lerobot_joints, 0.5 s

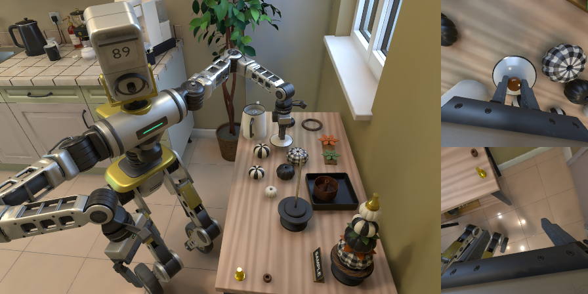R joints 110 72 -103 126 -88 76 -155, 395 -247 164, 26 15 -96, 49 -87 0, 108. L joints 73 107 -84 112 91 -78 49, 269 507 73, 0 0 -100, 69 -72 0, 26. Torso joints 325. Base. Camera 840 -356 831, -59 52 -62, 70 71 -8
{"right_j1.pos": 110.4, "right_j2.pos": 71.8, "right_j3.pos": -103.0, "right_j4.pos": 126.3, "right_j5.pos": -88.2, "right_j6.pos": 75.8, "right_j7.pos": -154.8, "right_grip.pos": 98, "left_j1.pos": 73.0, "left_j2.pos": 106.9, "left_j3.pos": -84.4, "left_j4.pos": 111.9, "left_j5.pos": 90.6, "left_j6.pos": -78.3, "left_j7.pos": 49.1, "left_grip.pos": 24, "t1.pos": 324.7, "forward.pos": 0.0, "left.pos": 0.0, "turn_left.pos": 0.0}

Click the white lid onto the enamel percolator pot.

{"right_j1.pos": 110.3, "right_j2.pos": 71.9, "right_j3.pos": -103.0, "right_j4.pos": 126.4, "right_j5.pos": -88.4, "right_j6.pos": 75.6, "right_j7.pos": -154.8, "right_grip.pos": 98, "left_j1.pos": 79.7, "left_j2.pos": 114.5, "left_j3.pos": -69.7, "left_j4.pos": 115.7, "left_j5.pos": 98.7, "left_j6.pos": -97.9, "left_j7.pos": 46.9, "left_grip.pos": 0, "t1.pos": 325.9, "forward.pos": 0.0, "left.pos": 0.0, "turn_left.pos": 0.0}
